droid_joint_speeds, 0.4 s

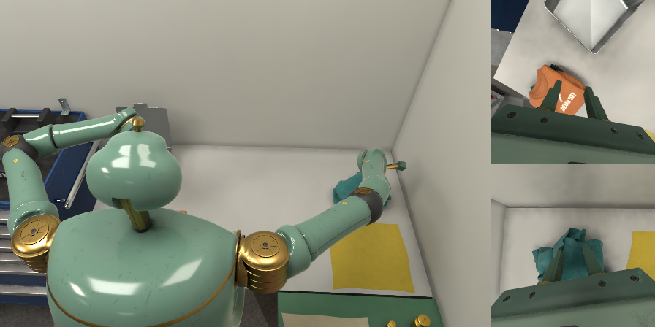R joints 87 54 -109 46 -114 57 -121, 581 -634 69, 28 -37 -89, -93 -35 -14, 36. L joints 100 41 -89 111 -124 112 -118, 449 167 219, 0 0 -100, 49 -87 0, 43. Torso joints 327. Base. Camera -321 -246 1131, 67 7 -74, 10 -100 -1

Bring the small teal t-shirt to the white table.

[-0.25, -0.30, 0.17, -0.66, 0.32, -0.13, -0.41, 0.68, 0.00, 0.00, 0.00, 0.00, 0.00, 0.00, 0.00, 0.61, 0.000, 0.000, 0.000, 0.000]
